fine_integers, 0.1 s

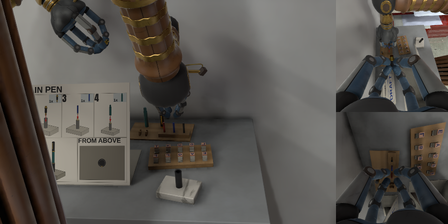R 686 -159 105, 0 0 -100, -74 68 0, 22, tips 0 -21 179, 21 0 179, 0 21 179, -21 0 179. L 654 51 344, 2 -69 -72, -69 -53 49, 11, tips 0 17 177, 17 -1 176, 0 -13 175, -13 1 175. Base. Camera -422 -435 674, 86 23 -45, 22 -97 -7
68622,-15944,10455,-12611,28765,0,2186,0,-2073,17902,2081,-13,17895,2,2073,17891,-2053,-7,17906,65406,5092,34359,22423,-8879,3875,1091,0,1747,17738,1742,-94,17638,31,-1304,17453,-1330,59,17481,0,0,0

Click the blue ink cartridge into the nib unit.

68671,-15984,10407,-12606,28757,5,2165,0,-2046,17876,2061,2,17923,2,2057,17920,-2086,2,17922,65432,5207,34856,22226,-8738,3904,15,0,905,17282,742,608,17089,-70,-955,17253,-795,-13,17193,8,2,3
